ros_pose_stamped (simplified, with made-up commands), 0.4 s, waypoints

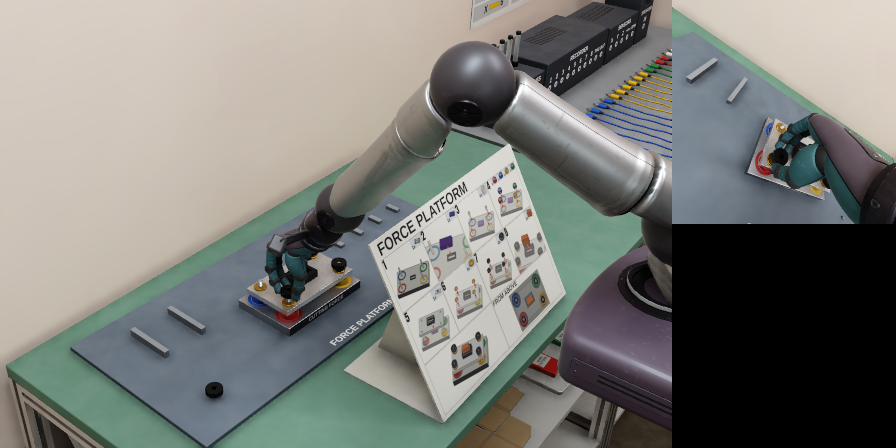R 630 141 82, 0 0 -100, 98 -17 0, 20, tips 15 28 125, 24 63 126, 6 63 125, -10 43 56, -22 42 51. Base. Camera -165 1018 951, 53 -66 -53, -78 -62 1
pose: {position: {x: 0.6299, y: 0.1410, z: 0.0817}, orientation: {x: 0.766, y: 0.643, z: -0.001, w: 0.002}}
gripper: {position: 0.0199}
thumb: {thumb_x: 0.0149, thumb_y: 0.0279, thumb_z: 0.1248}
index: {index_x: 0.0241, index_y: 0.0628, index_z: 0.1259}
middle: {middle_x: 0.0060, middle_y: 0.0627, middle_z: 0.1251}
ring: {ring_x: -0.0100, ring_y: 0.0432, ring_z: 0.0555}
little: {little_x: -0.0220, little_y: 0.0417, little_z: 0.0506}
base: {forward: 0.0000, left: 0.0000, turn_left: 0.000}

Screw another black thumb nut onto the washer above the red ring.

pose: {position: {x: 0.6301, y: 0.1415, z: 0.0748}, orientation: {x: 0.766, y: 0.643, z: 0.000, w: 0.002}}
gripper: {position: 0.0051}
thumb: {thumb_x: 0.0169, thumb_y: 0.0440, thumb_z: 0.1200}
index: {index_x: 0.0223, index_y: 0.0532, index_z: 0.1230}
middle: {middle_x: 0.0059, middle_y: 0.0561, middle_z: 0.1224}
ring: {ring_x: -0.0103, ring_y: 0.0426, ring_z: 0.0557}
little: {little_x: -0.0216, little_y: 0.0418, little_z: 0.0505}
